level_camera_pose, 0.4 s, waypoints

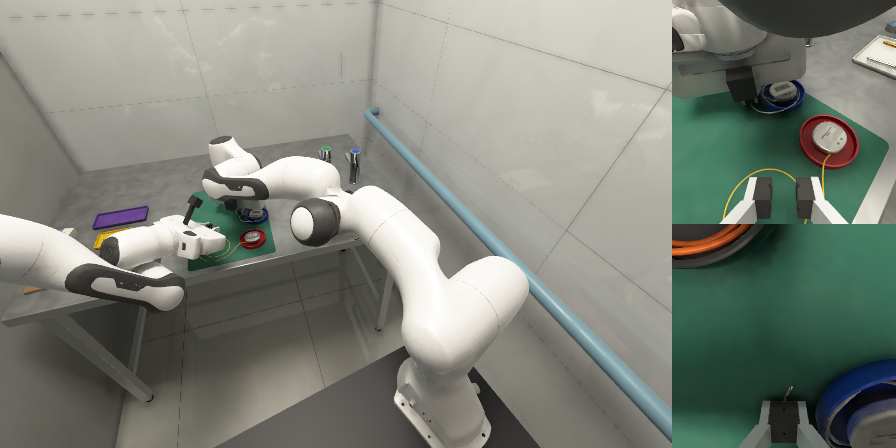R -350 706 845, 0 100 0, 97 0 -25, 0. L -377 621 664, 44 45 78, 87 0 -49, 16. Camera 719, 0 67 74, 100 0 0
R413677461500600500597500475000 L406655416544545578587500451016

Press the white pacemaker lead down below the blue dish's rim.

R412676461500600500597500475014
